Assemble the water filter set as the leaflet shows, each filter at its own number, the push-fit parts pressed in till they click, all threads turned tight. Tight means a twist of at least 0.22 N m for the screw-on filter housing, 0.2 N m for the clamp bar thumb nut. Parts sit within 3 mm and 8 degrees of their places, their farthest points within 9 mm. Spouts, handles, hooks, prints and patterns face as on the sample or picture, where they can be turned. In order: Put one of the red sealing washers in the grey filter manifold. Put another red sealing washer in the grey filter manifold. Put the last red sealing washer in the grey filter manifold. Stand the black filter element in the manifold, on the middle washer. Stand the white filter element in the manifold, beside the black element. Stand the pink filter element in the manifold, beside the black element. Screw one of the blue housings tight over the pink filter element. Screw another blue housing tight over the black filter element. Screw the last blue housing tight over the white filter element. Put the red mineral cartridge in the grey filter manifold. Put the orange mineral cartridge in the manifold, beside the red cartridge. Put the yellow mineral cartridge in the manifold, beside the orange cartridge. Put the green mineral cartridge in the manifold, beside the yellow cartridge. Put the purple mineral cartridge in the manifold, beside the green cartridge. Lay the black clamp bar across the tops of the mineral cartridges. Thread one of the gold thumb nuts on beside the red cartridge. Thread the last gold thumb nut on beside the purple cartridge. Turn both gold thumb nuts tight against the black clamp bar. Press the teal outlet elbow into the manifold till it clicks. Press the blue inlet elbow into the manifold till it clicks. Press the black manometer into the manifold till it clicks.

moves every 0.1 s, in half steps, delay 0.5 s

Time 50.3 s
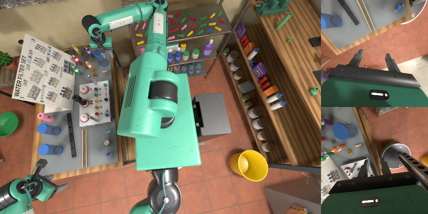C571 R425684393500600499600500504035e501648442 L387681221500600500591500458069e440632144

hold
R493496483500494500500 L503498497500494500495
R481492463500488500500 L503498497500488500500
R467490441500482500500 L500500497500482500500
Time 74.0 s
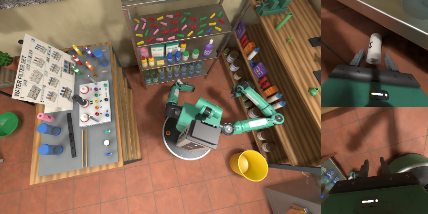C571 R687849396500600500510500400035e739795320 L571957492442550565575500566064e543864427

hold
hold
hold
L504494496
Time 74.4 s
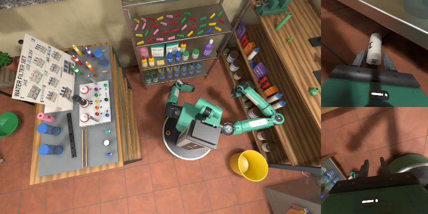C571 R687849396500600500510500400035e739795320 L571957492442549565575500566045e543864427

L509492489
L518488478
L527486468
L537480457499500499500
L538472453497500497500
L534456454495504494500
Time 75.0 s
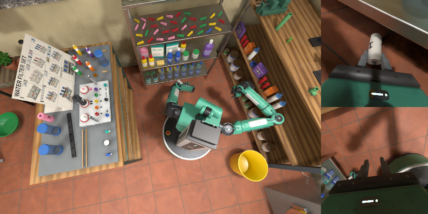C571 R687849396500600500510500400035e739795320 L572957491442550565575500566037e543864427

L527438455489506491500
L518420457482508486500
L512408462480510483500
L508400464477512483500e430426538
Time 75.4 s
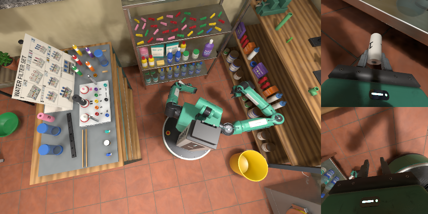C571 R687849396500600500510500400035e739795320 L578954483443551565575500566037e544863428

L506398465477512483500e434428531
L506398465475510484500e435436523
L507398462474510483500e438438517
L505398461473512484500
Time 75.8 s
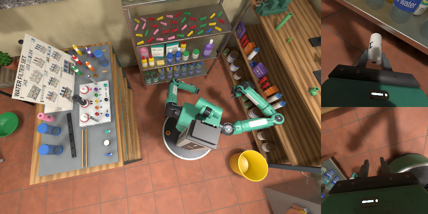C571 R687849396500600500510500400035e739795320 L584937473453563562579500561037e532850437

L505398461473512484500
L505398458471512483500
L507400457470514484500
L508400455468514485500
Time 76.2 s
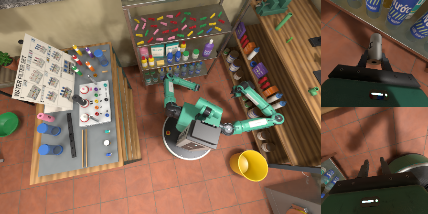C571 R687849396500600500510500400035e739795320 L585918466465577554584500555037e522839442

L507398454468514485500e463456498
L506400452467514487500e466454498
L506404452467514487500
L507408451467514487500
